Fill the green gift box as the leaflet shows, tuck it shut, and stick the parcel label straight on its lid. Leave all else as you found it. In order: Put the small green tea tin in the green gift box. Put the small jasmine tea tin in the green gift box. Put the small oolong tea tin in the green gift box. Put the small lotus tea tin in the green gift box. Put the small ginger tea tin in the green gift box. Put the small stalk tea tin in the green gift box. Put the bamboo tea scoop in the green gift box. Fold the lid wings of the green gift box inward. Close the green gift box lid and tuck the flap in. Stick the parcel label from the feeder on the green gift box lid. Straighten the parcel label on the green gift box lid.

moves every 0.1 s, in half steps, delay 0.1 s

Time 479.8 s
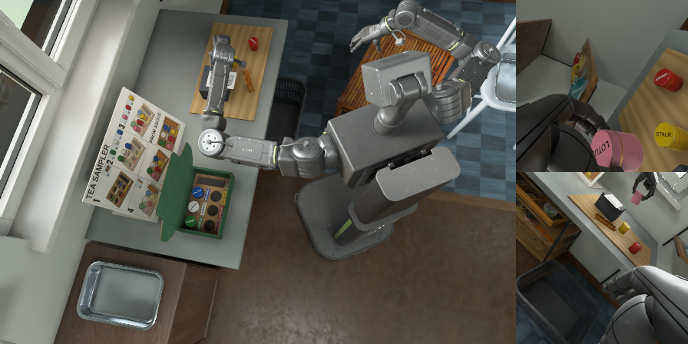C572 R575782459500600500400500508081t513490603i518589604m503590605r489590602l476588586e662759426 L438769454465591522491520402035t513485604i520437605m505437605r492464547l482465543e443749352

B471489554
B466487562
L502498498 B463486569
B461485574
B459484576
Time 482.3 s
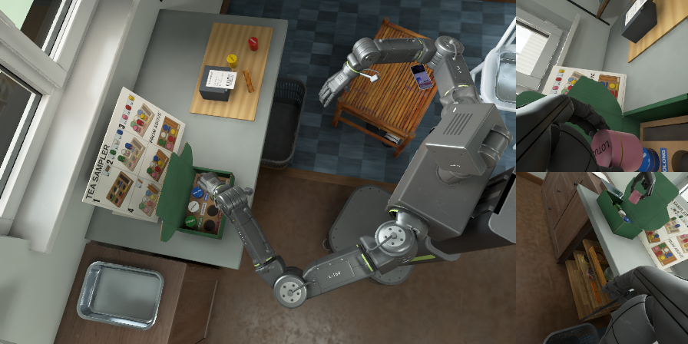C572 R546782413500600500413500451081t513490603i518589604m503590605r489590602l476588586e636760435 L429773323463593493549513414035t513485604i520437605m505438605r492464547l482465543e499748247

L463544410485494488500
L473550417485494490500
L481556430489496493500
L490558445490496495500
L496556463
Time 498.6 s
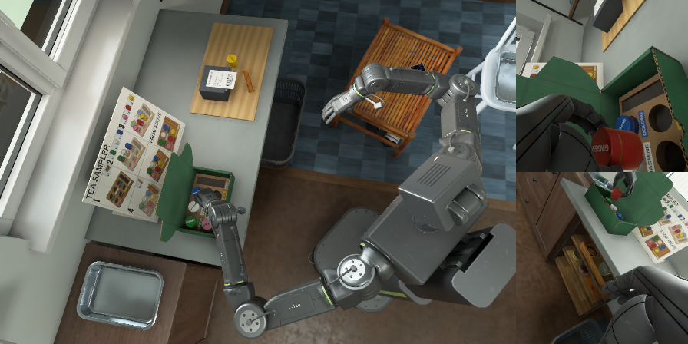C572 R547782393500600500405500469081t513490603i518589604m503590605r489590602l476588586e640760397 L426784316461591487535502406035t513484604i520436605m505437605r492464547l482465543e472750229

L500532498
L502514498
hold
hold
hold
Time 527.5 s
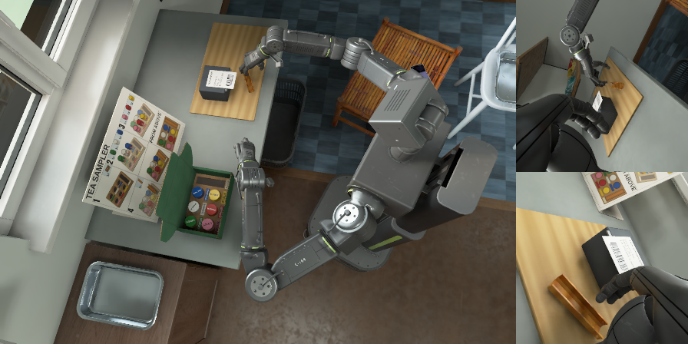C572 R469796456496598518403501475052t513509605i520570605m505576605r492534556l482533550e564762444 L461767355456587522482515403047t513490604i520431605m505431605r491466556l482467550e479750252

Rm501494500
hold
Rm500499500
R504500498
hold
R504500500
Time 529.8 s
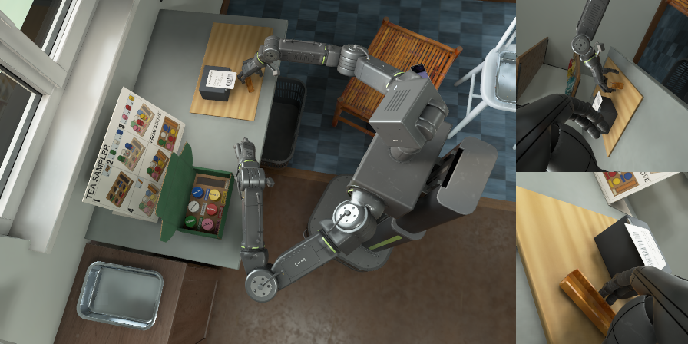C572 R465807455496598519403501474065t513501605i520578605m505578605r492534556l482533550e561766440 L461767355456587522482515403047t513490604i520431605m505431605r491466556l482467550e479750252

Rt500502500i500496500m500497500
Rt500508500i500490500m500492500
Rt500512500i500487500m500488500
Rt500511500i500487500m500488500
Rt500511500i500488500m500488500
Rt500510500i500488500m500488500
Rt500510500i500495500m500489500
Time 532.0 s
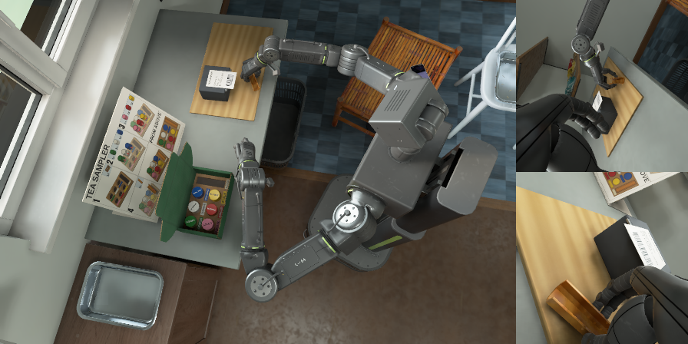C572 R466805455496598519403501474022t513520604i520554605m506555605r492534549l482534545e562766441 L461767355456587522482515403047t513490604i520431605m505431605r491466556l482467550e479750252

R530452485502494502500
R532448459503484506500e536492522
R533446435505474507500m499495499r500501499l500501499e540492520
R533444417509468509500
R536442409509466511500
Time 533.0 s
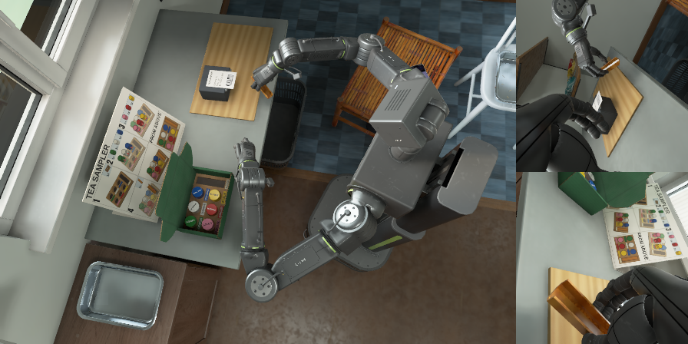C572 R479780427473593524422494438022t513520604i520554605m505555605r491536547l482535543e576763448 L461767355456587522482515403047t513490604i520431605m505431605r491466556l482467550e479749252

hold
R505492490
hold
hold
B500501501
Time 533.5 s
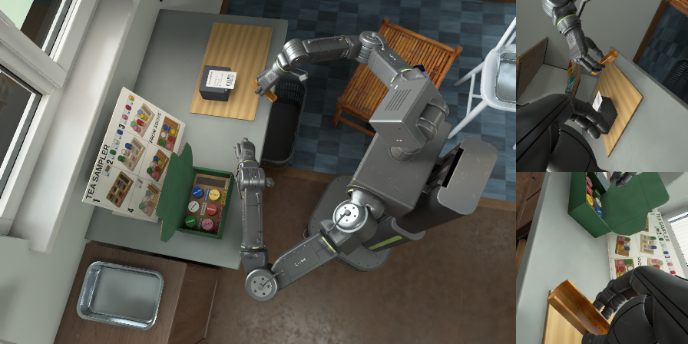C572 R480777423471593524425493434022t513520604i520554605m505555605r491536547l482535543e576762448 L461767355456587522482515403047t513490604i520431605m505431605r491466556l482467550e479749252

B501508509
B503521524
B505535541
B506546555
B506553563
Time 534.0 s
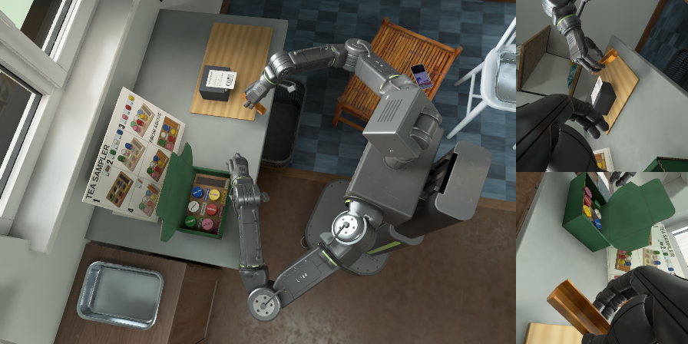C572 R457777394468593519435493424022t513520604i520554605m505555605r491536547l482535543e553762435 L447768325454587516495515401047t513490604i520431605m505431605r491466556l482467550e480749229

B506555565
B506552562
B505545553
B504534540
B503519524
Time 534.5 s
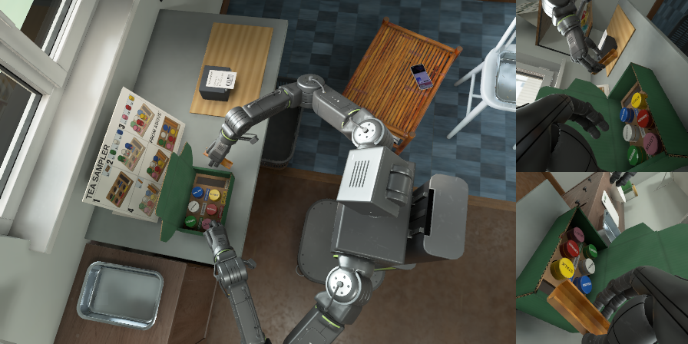C572 R433777348465593514451494413022t513520604i520554605m505555605r491536547l482535543e518762406 L437768277452587507514516402047t513490604i520431605m505431605r491466556l482467550e488749188

hold
hold
hold
hold
hold
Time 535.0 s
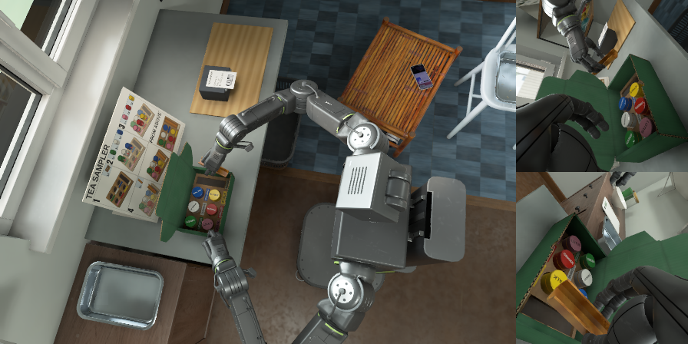C572 R433777348465593513451493413022t513520604i520554605m505555605r491536547l482535543e515762403 L437767278451587506515515402047t513490604i520431605m505431605r491466556l482467550e489749186

hold
hold
hold
hold
hold
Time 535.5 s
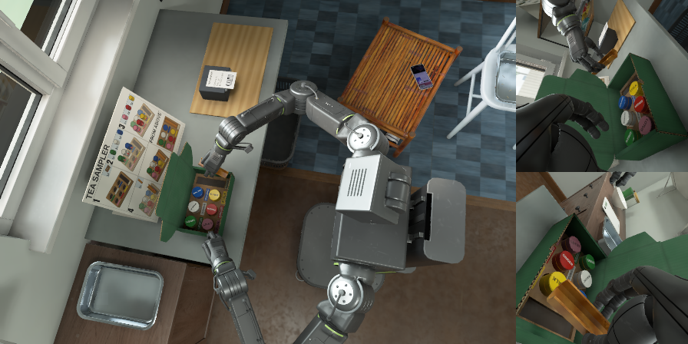C572 R433777348465593513451493413022t513520604i520554605m505555605r491536547l482535543e515762403 L437767278451587506515515402047t513490604i520431605m505431605r491466556l482467550e489749186

hold
R489512489505490488500
R478526478510480479500e449480467
R469536467515472471500e432462457
R468538464515470469500e429452452
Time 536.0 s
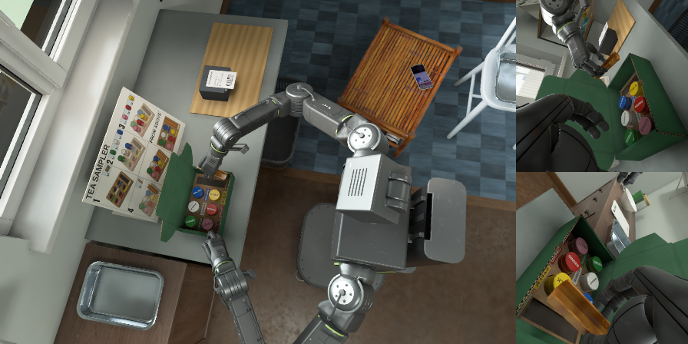C572 R429782344475596515462505408022t513520604i520554605m505555605r491536547l482535543e508759399 L437767278451587506515515402047t513490604i520431605m505431605r491466556l482467550e489749186

R467536468515472469500e429450446
R473532473513476473500e437456445
R482518482510484483500e460470460
R493508491
hold
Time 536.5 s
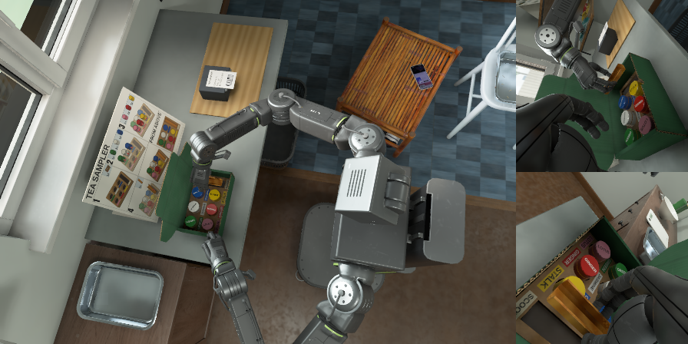C572 R424788339488597520476517404022t513520604i520554605m505555605r491536547l482535543e497751389 L437767277451587506515515402047t513490604i520431605m505431605r491466556l482467550e489749186

hold
hold
R503514506498500502500e502500504
R503528512496498500500t500510498i499494499m500495498r500501500e505502507
R502540518494498499500e505506507
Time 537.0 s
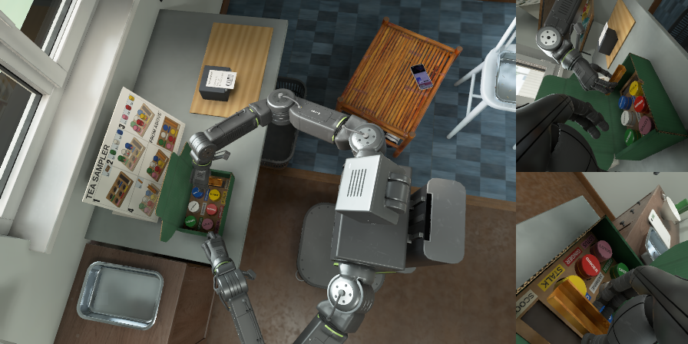C572 R424791340487597519477516404022t513520604i520554605m505555605r492536547l482535543e497751390 L437767277451587506515515402047t513490604i520431605m505431605r491466556l482467550e489749186

R500544518
R501546514
R503544510
R503534506
R504524504
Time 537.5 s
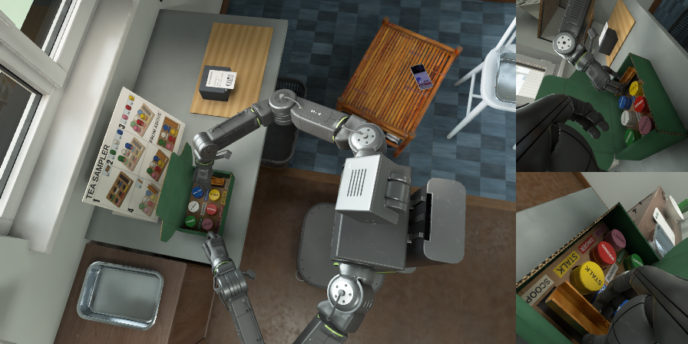C572 R424800343488598517477514404022t512520604i520554605m505555605r492536547l482535543e499754391 L437767277451587506515515402047t513490604i520431605m505431605r491466556l482467550e489749186

R504516502
R502514500
R502510500
hold
R502502502
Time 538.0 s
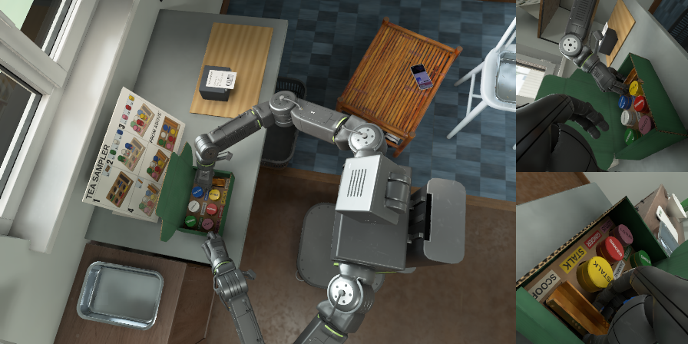C572 R424803343488598517477514404022t512520604i520554605m505555605r492536547l482535543e499756390 L437767277451587506515515402047t513490604i520431605m505431605r491466556l482467550e489749186

hold
hold
R502498500502500500500
R502496500506500499500
hold
hold
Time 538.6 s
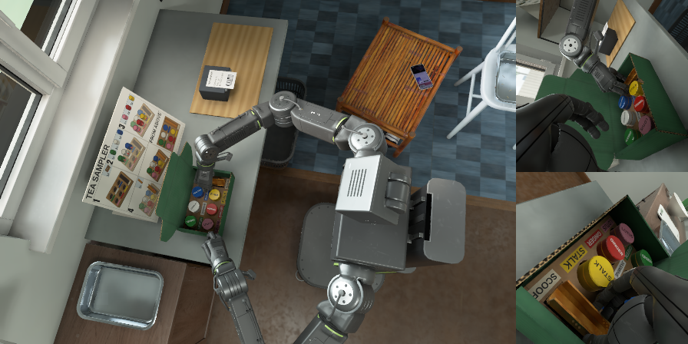C572 R424803343488597520477517404022t512520604i520554605m505555605r492536547l482535543e499755390 L437767277451587506515515402047t513490604i520431605m505431605r491466556l482467550e489749186

hold
Rt501508499i499496499m500496499
Rt500503500i500499500m500499500
Rt500499500i500501500m500501500
Ri500501500m500501500
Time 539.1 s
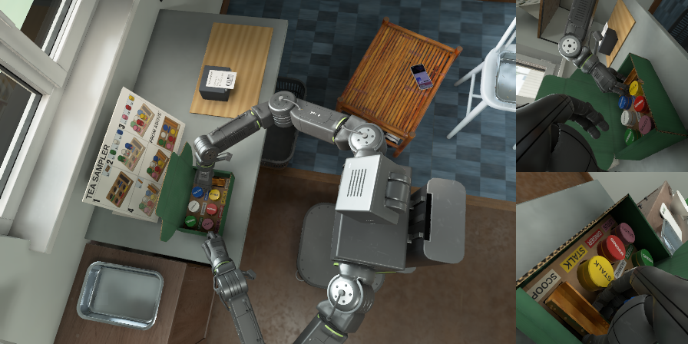C572 R424802343488597520477517404025t512519604i520555606m505556606r492536547l482535543e498755390 L437767277451587506515515402047t513490604i520431605m505431605r491466556l482467550e489749186

Rt500498500i500502500m500502500
Rt500497500i500502500m500502500
Ri500502500
hold
Rt500497500
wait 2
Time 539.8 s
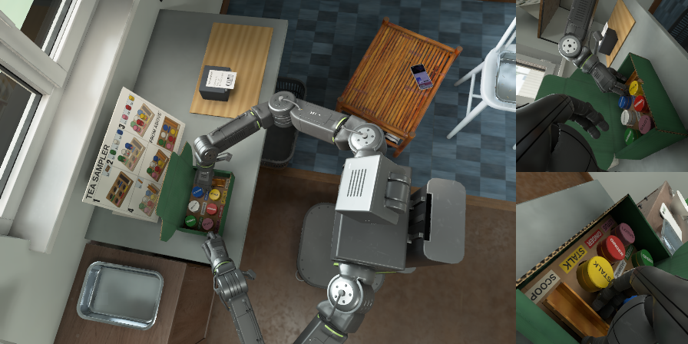C572 R424802343488597520477517404028t512517604i520558606m505558606r492536547l482535543e498755390 L437767277451587506515515402047t513490604i520431605m505431605r491466556l482467550e489749186

R504492500t500497500
R504486500
R502474500
R502466498
R503454494
R505444490i500501500m500502500r500500501l500500501e492466503
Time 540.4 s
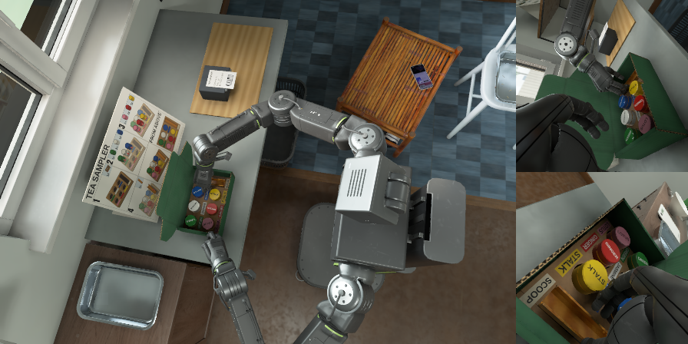C572 R424797342488597520477517404031t512515604i520558606m505558606r492536547l482535543e498753390 L437767277451587506515515402047t513490604i520431605m505431605r491466556l482467550e489749186

R505444488t500503500i500503500r500498503l500499503e490458503
R503450488r500497504e490460501
R503468492t501503500r500499504l500499503e494474499
Rr500500503
Rr500500503l501498503
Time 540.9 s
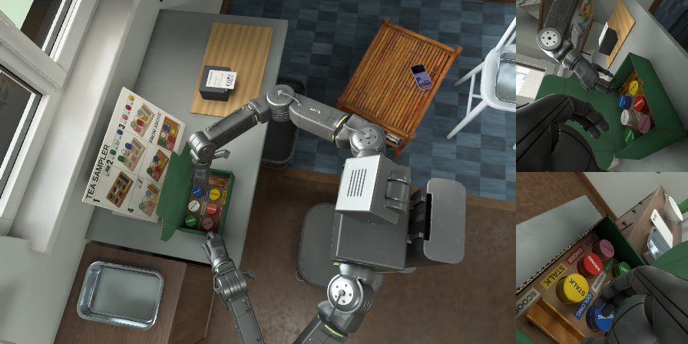C572 R425788340488597520477517404030t512517604i520560606m505560606r492534551l482534546e497746391 L437767277451587506515515402047t513490604i520431605m505431605r491466556l482467550e489749186

R502498500t500501500
Rr500500502l501499502
Rr500500502l500500502
hold
R503488510495496506500t500495500i500505499m500506499 L494496501502506502500t500505500i500494500m500495500
R507472527488490517500t500489500i500511499m500511499 L475490505507516507500t500507500i500493500m500493500
R510458541481486526500t500485500i500514500m500515500 L463486508511524511500
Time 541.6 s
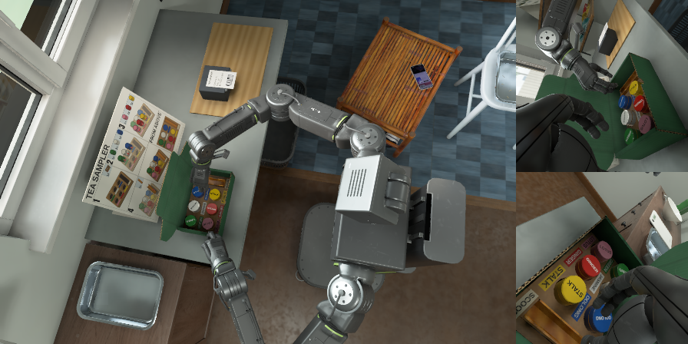C572 R425787341486597519478515404034t512516604i520563605m505563605r492534555l482533550e498746393 L436767277451587508513516402051t513492604i520429605m505429605r491466556l482467550e489749186

R511454545479484530500 L459486508515528514500
R510458543477484532500m500506500 L463488506514528516500
R508464539477484530500 L465488504514528516500
R506468535475484530500 L470490503515528514500
R507470533475486530500 L470492503515528514500
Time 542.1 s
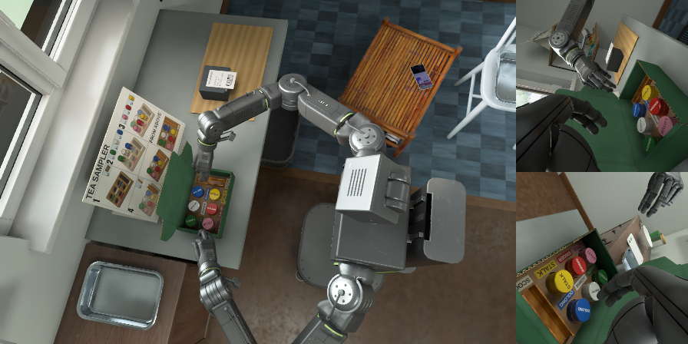C572 R425778349463593499489495401060t512503604i520575606m505576605r492534556l482533550e509749403 L427764279446580527490526404060t512497604i520425605m505424605r491466556l482467550e488751187

R507474531475486530500 L469494505517528514500
R507474531473486529500 L469494505517528514500
R503474530473486529500 L467494507517528514500
R501474532473486529500 L463494506515528514500
R498472538475486532500 L455496507515528514500
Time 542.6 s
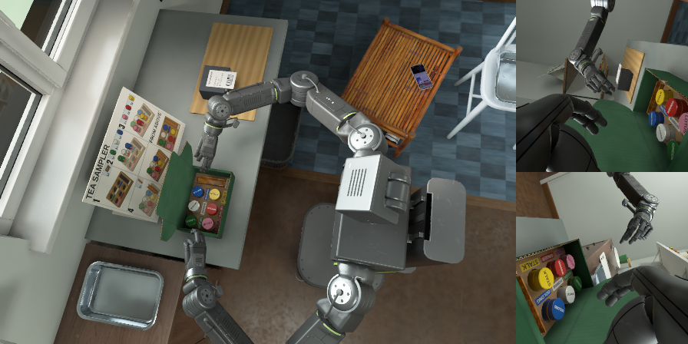C572 R425771356443578474505472404060t513503604i520575606m505576605r492534556l482533550e517756407 L419763281448569550464536414060t512497604i520425605m505424605r491466556l482467550e485758192

R497468544475486532500 L451496511515528514500
R495462546477486530500 L448494513515526512500
R493460548481488526500 L448494513513522511500
R494466538486490521500e489500493 L459494512509516507500
R496480522 L477496506506508505500
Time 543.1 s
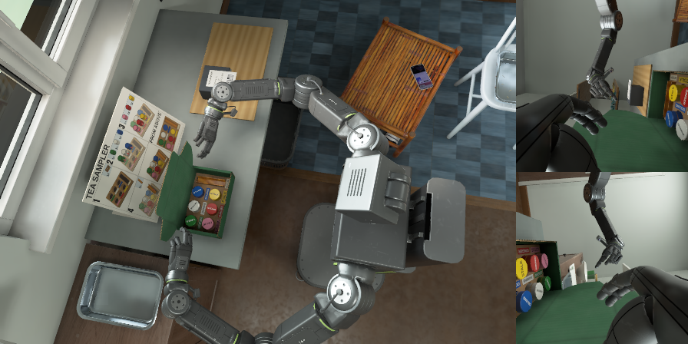C572 R424763365433561458520461410060t513503604i520575606m505576605r492534556l482533550e518759407 L409762284453559566447540426060t512497604i520425605m505424605r491466556l482467550e477763206

hold
R502496500
hold
L502498500
hold
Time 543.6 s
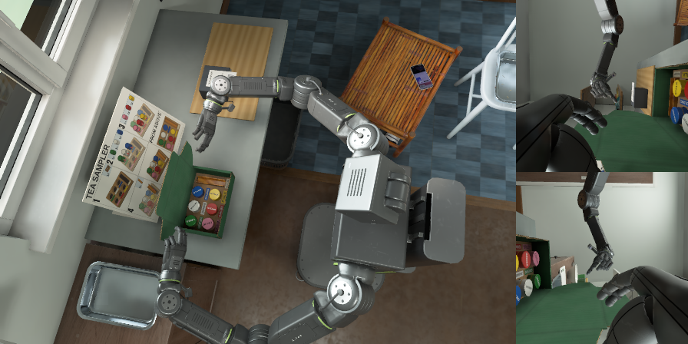C572 R423761366432558455523459412060t513503604i520575606m505576605r492534556l482533550e518759407 L407761285454558567445541427060t512497604i520425605m505424605r491466556l482467550e476763207

hold
R500498498
hold
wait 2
R486506503 L484506502
R467512507 L467512507
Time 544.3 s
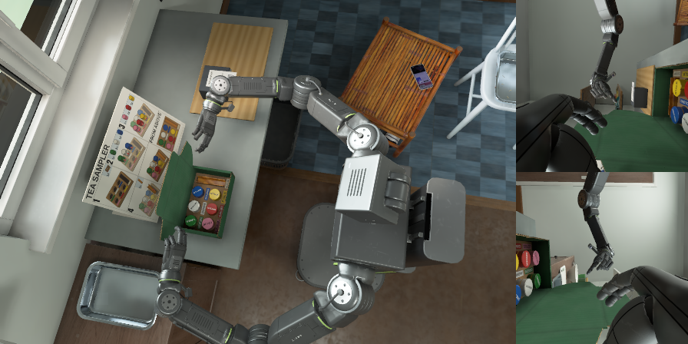C572 R422762367432558455523459412060t513503604i520575606m505576605r492534556l482533550e517759406 L405762285454558567444541427060t512497604i520425605m505424605r491466556l482467550e475762208

R451518509 L453518511
R449518505 L452520517e468484551
R457516487 L465516526
R469512473 L482510536
R482508464 L498508540
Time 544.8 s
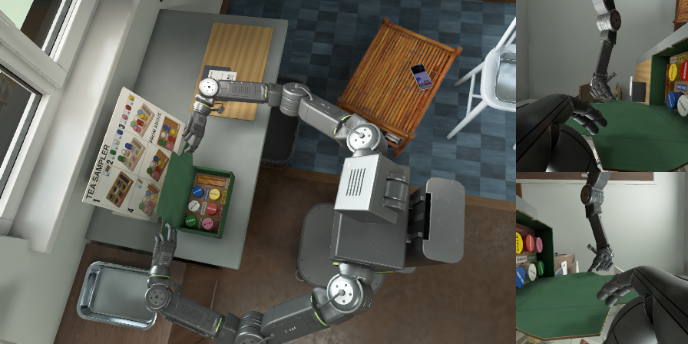C572 R412766366432558455524459412060t513503604i520575606m505576605r492534556l482533550e507758398 L397766289455558568444541428060t512497604i520425605m505424605r491466556l482467550e470760218

R492504465502504500500 L506504535500496502500
R501502474502518500500 L512502523500484500500
R508500481500532500500e543518531 L515500514500468500500
R513498487500542500500 L517500508500458500500
R515498488500544502500 L519498508500456500500
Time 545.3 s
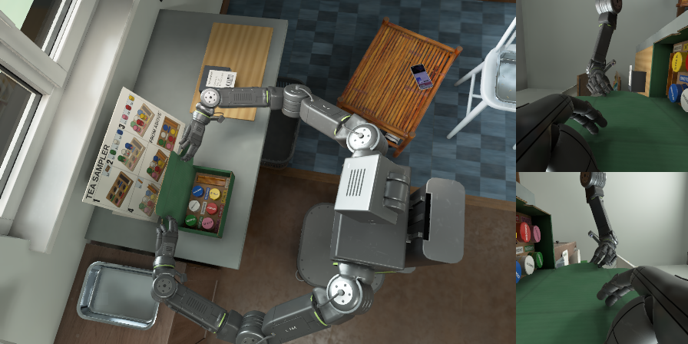C572 R411766360425559470506460408063t512501604i520575606m506576605r492534556l482533550e512760402 L398766294442558557459540418063t511499604i520425605m505424605r491466556l482467550e473763214

R516500486500546502500t501503501 L519498510500454500500t502497501
R512500483498546502500 L519500512500454500500t502496501
R512500481498546500500t502504501m499499501 L521498512502454502500
R512498481500544500500 L521498514502456502500t503494501
R512500477500540502500t502508501i500498500m500497500r500500499 L522498516502460502500t504493501
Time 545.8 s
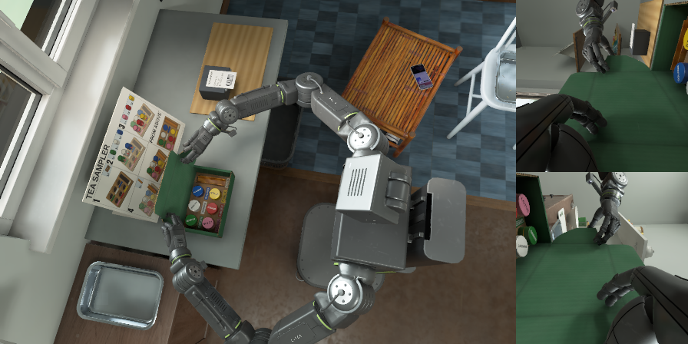C572 R413767359419559495477461411063t511500604i520575606m505575605r492534556l482533550e521756410 L401767295427559536487539409064t510500604i520425605m505424605r491466556l482467550e477760204

R511498475500538502500t502513501i500496500m500495500r500500497l501500498 L520498518502462500500t504492501
R507498473498538502500t502515500i500495500m500494499 L518498522502460500500t505492501
R505498474498544502500t503501500i500502500m500503500r500500501l500500501 L514498522502456500500t505493501
R501498474500548502500r500500502l500500501 L514498524502454502500
R501498470500548502500t503493500 L513500528502454502500t504495500
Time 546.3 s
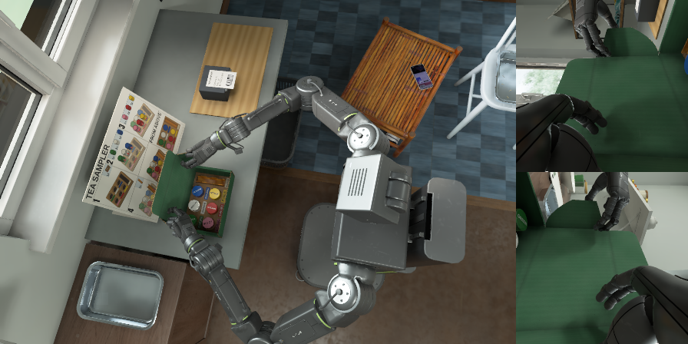C572 R415767353421558519452460422057t511505604i520574606m505574605r492534555l482532550e520766405 L404766299420559513514539409059t513496605i520425605m505424605r491466556l482467550e479772212

R500498466500540502500 L515498534502460502500t503496500
R498498464500530502500t503499500 L514498538502470500500t502497500
R496498463500518500500t503500500 L514498540
R494500463500506500500t503501500 L510498537500494500500t501499500
R493500469t502502500 L509500531500500502500t501500500
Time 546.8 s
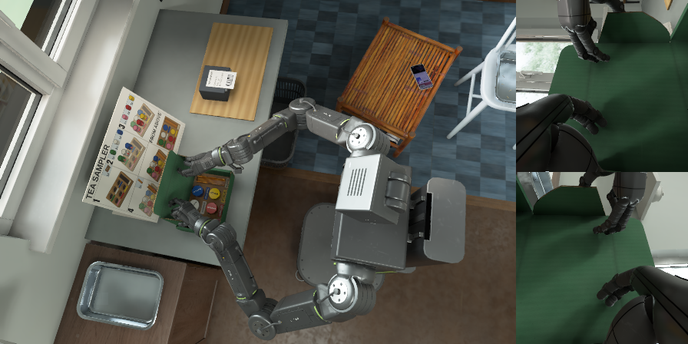C572 R414766346425558533438459433063t513500604i520575606m505576605r492534555l482533550e514775393 L407766307419558498531540414058t514495605i520425605m505424605r491466556l482467550e478780226

Lt500499500
R501498492t502504501 Lt500499500
Lt500499500
R502498498t502504501 L502498500
Rt501505501 Lt501499500
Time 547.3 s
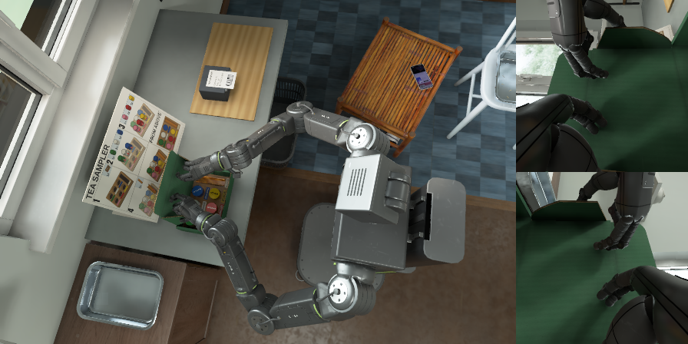C572 R414766344425558533439459432062t513501605i520575606m505576605r492534555l482533550e513776392 L407767309418558498530541414060t512497604i520425605m505424605r491466556l482467550e478780228

Rt501505500
Rt501505500
hold
Rt500504500
Rt500504500
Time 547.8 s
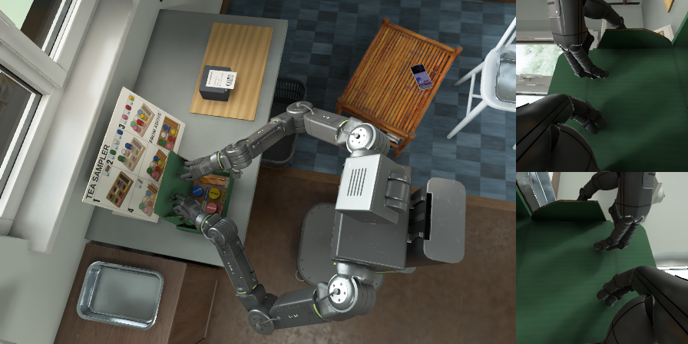C572 R414766344425558533439459432060t513503604i520575606m505576605r492534555l482533550e513776392 L407766309418558498530541414060t512497604i520425605m505424605r491466556l482467550e478780228

R504492500496500500500t499502500i500497500m500496500 L504492498504500498500i500505500m500504500
R512474503486500499500t499500500i500491500m500490500 L509474493513498493500t500499500i500511500m500510500e495492493
R519454506474502497500i500489500m500488500 L516454486524498486500i500513500m500512500
R525438509464502498500i500489500m500489500 L520436480534496483500i500506500m500511500
R525430511458502498500t501507501i500503500m500502500 L520430480538496482500i500505500m500505500
R517426512456502497500t501512501i500503500m500503500r500500498l500501498 L514426485540496480500t501496500i499500500m500499500
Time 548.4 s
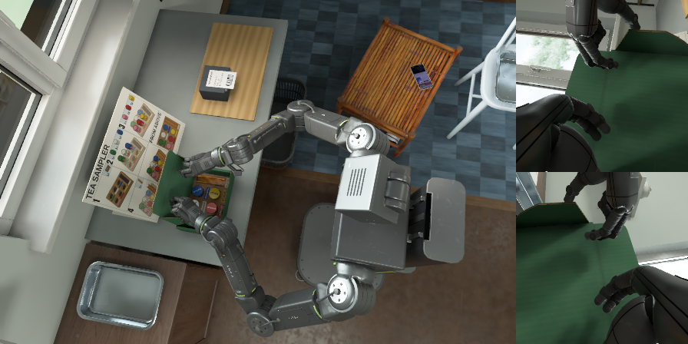C572 R417757345426564522437448442049t512502604i520564606m505564605r492534555l482533550e514774393 L410757307424564508536553423048t512497604i520436605m505437605r491466556l482467550e478779226

R503424510454502497500t501518499i500499499m500498499l501500498 L501426492540496480500t501490500i499504500m500501500r500500499l500500499
R485422508454502497500t501514498i500494499r500500497l501500498 L486422501540496480500t501488500i499504500m500503499r500500497l500500498
R471422507456504497500t500500499i500499500m500499500r500500499l501500500 L471422507540494480500t500497500i500501500m500502500r501500500l501500500
R463426508456504497500t499500500i500497500m500498500r500500502l500500502 L465426510540494480500t500496500r500500501
R459444506460502498500t500502500i500499500m500499500 L463444512536496484500t500497500i501500500m500500501l500500501
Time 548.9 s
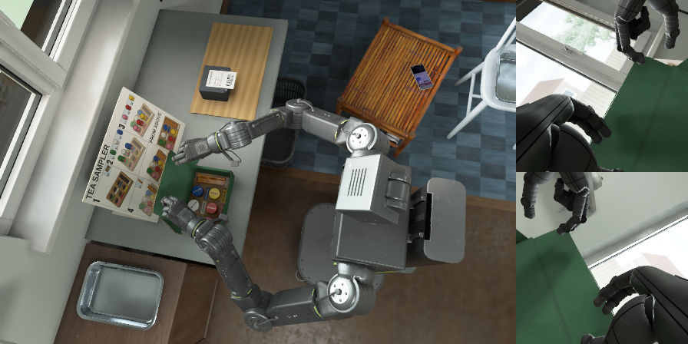C572 R415742346429570502435434462035t513517604i520564605m505564605r492534553l483533548e508770391 L407742307433570525547566441036t513488604i519440605m505439605r492466554l482467549e473775233

R455482503t500499500i500499500m500500501 L460482516523498490500t500489499i500504499m500504499r500500499l500500499
R456520501488502501500t500501500i500499500m500500501 L462520516t500497500i500499500m500500501r500500501l500500501
R470542499t500505500i500497500m500497500r500500499 L473540511m500499500r500500501
R488542499500500502500t500499500i500501500m500499499r500500501 L488540503i500497501r500500501l500500501
R500524498t500499500i500500501 L500526500
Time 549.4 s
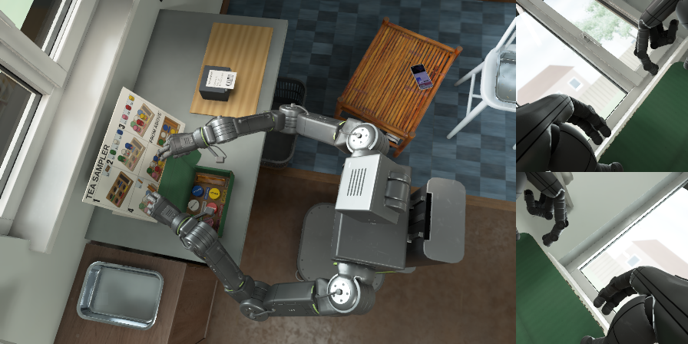C572 R405743346429570492434430473029t513520604i520561605m505561605r492534555l482533550e505772387 L399743310437570533552570451032t513483604i520438605m505439605r492466556l482467551e473776237

Ri500501500m500501500r500500501
hold
R502500500
hold
hold
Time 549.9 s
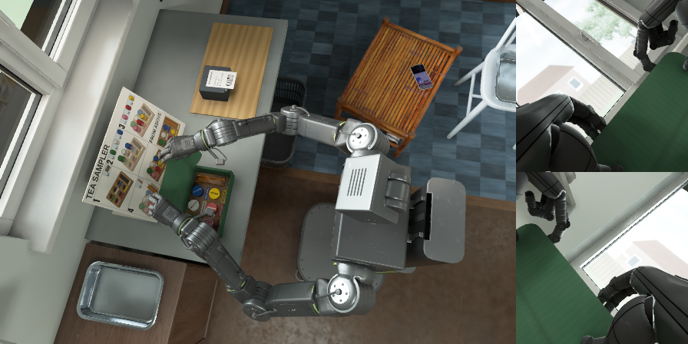C572 R406745346429570492434430472032t513517604i520562605m505562605r492534556l482533550e506772387 L399745310437570533552570451033t513483604i520438606m505438605r492466556l482467550e474777237

hold
R504496498
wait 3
Rt500503500i500497500m500497500 Lt500496500i500505500m500504500
Rt500504500i500496500m500495500 Lt500495500i500506500m500505500
Ri500496500 Lt500495500i500506500
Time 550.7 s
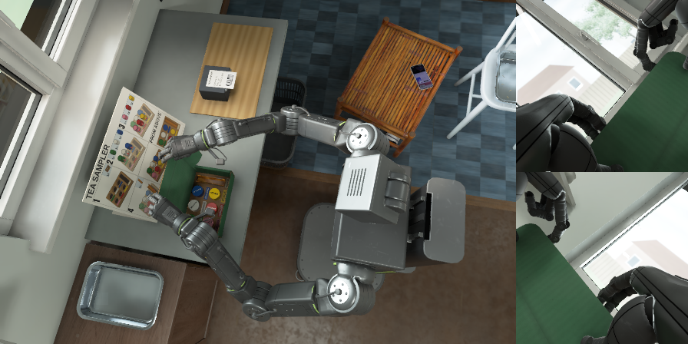C572 R406744346429570492434430472028t513519604i520560605m505560605r492534556l482533550e506772387 L399745310437570533552570451027t513481604i520441606m505441605r492466556l482467550e474777237

Rt500503500i500496500m500495500 Lt500496500i500506500m500505500
Rt500498500i500496500m500495500 Lt500496500i500501500m500505500
Ri500496500 Lt500496500m500505500
Ri500496500m500495500 Lt500496500m500505500
Ri500496500m500495500 Lt500496500m500505500
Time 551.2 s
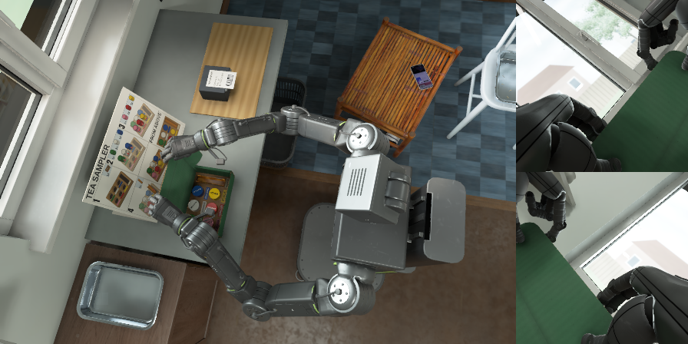C572 R406744346429570492434430472022t513518604i520554605m505553605r492534556l482533550e506772387 L399745310437570533552570451017t513475604i520443606m505448605r492466556l482467550e474777237

Ri500496500m500495500 Lt499496500m500505500
Ri500501500m500495500 Lt499501500m500505500
Ri500501500m500495500 Lm500505500
Rm500495500 Lm500505500
Rm500495500 Lt500494499i500504499m500501499r500500499
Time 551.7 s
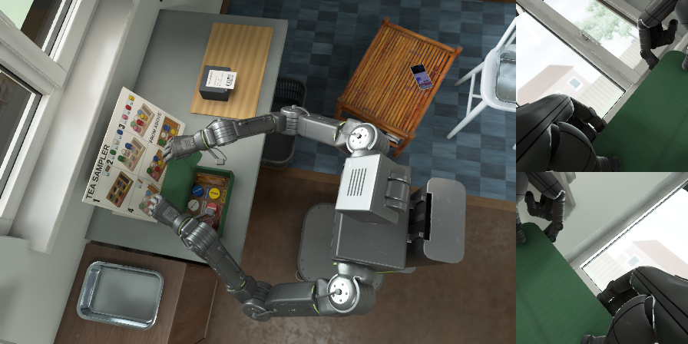C572 R406744346429570492434430472019t513518604i520554605m505545605r492534556l482533550e506772387 L399745310437570533552570451014t513475605i520443606m505456605r492466556l482467550e474777237

Rt500507499i500496499m500498498r500500499 Lt501487496i499507498m500503497r500500498l500500498
Rt501514497i499492498m500496497r500500497l500500498 Lt502481494i499510497m500505496r500500497l501500498
Rt501518496i499490497m499495496 Lt501481493
R506500499500500502500t500511498i499494498m500498499 L504500498502500502500t500484495m499506497r500500498l501500498
R514502497497500508500t500510498i499494498m500498499r500500498l501500498 L515502495505500509500t500487495i499508498m499507496r500500498
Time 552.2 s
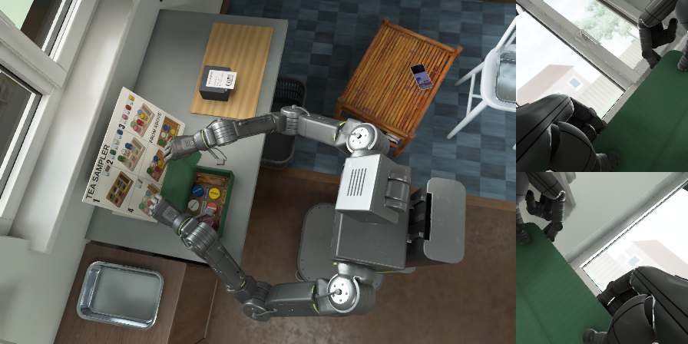C572 R406744346429570492434430472006t514526603i520550604m505540603r492534553l482533548e506773387 L399745310437570533552570451004t514468603i520447604m506457604r492466553l483467548e474777237

R527504495494498515500t500510497i499494498m500498499r500500498 L527504491511502513500t499487495r500500498l500500498
R537508494494498519500t500510497i499494498m500497498r500500498l501500498 L535506490512502519500m499508496r500500498l500500498
R539512494494496523500r500500498l500500498 L539512490514504520500
R539518494495496526500t500511497i499491498m499493498r500500498 L537518490514504522500r500500498l500500498
R537524496495496526500t499511497r500500498l500500498 L535522490516504522500
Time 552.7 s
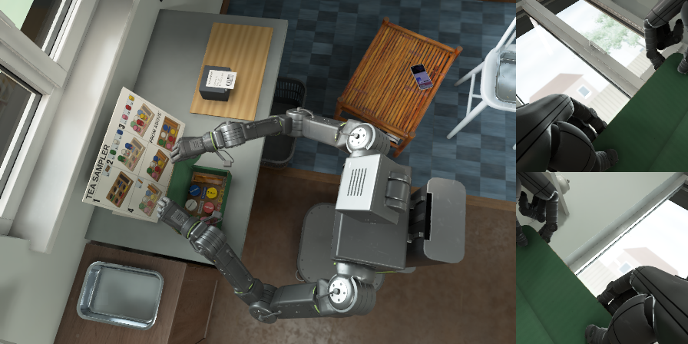C572 R413746345420559488445420475003t514529603i520549604m505540603r492534550l483533545e514781387 L406746309429559540542580457002t514467603i520448605m504457604r492467550l482467545e481785234

R533528495493496525500i498490497m499492497r500500498l500501498 L531528491516504522500
R526536497493496525500i498489497m501493496 L525534493516504522500t499490496i499507498r500499498l500499499
R521540496493496525500m501492495r499501499 L519540494516504522500
R514546497493496525500l500501499 L515544495516504522500t499493497m500509495l500499499
R508550497493496525500 L508546497516504522500
